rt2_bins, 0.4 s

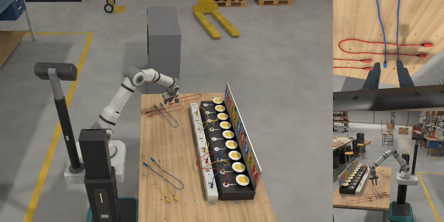R 499 -425 127, 36 19 -91, -47 88 0, 32. Base. Camera -1344 -327 1480, 79 -4 -62, -4 -100 1

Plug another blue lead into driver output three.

0 186 149 88 157 78 106 182 128 128 128
